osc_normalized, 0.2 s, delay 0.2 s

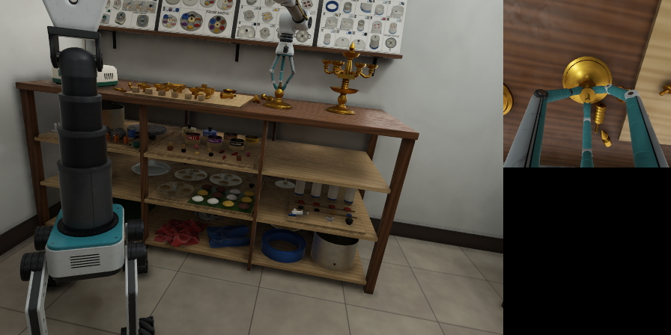R 280 -826 892, 0 0 -100, 80 60 0, 19, tips 0 -15 199, 14 9 199, -14 8 199. Base. Camera -1129 -148 1016, 87 -36 -33, -34 -93 10

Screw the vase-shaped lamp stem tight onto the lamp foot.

[0.004, 0.004, -0.001, 0.005, 0.000, -0.594, 0.65, 0.000, 0.000, 0.000, 0.000, 0.000, 0.000, 0.000, 0.000, 0.000, 0.000, 0.000, 0.000]
